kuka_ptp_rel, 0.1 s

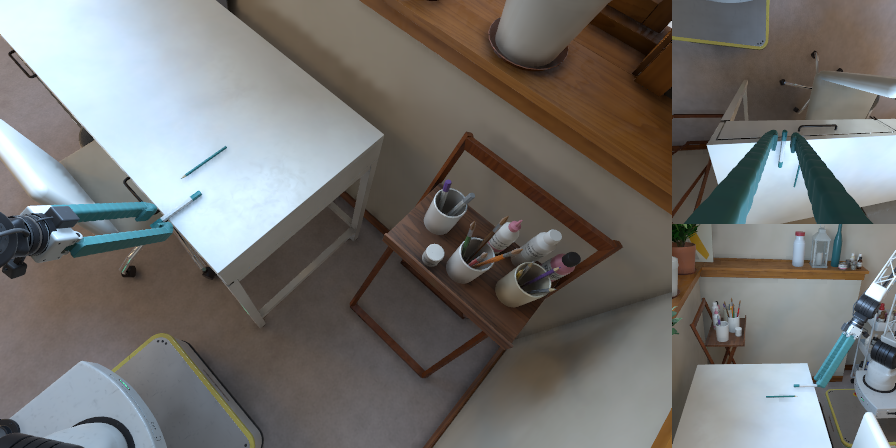R joints -34 -9 144 -21 16 57, 529 274 36, 47 21 -86, 1 97 24, 34. Torso joints 146. Camera 536 -279 873, 33 27 -91, 70 -71 5

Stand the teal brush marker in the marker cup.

PTP_REL {A1 -0.22, A2 0.44, A3 0.32, A4 -1.56, A5 -0.63, A6 1.77}
